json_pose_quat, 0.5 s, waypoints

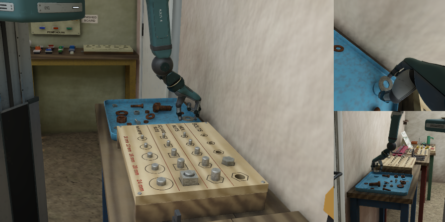R 482 334 57, -3 5 -100, 85 53 0, 27, tips 15 18 124, 16 74 125, 7 45 63. Base. Camera 817 -826 486, -32 89 -32, 93 36 5
{"arm": {"position": [0.482, 0.334, 0.057], "rotation": [0.027, -0.487, -0.873, -0.015], "gripper": 0.027, "thumb": [0.015, 0.018, 0.124], "index": [0.016, 0.074, 0.125], "middle": [0.007, 0.045, 0.063]}, "base": [0.000, 0.000, 0.000]}

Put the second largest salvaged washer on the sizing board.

{"arm": {"position": [0.490, 0.261, 0.090], "rotation": [0.025, -0.541, -0.841, -0.017], "gripper": 0.012, "thumb": [0.016, 0.026, 0.123], "index": [0.016, 0.067, 0.124]}}
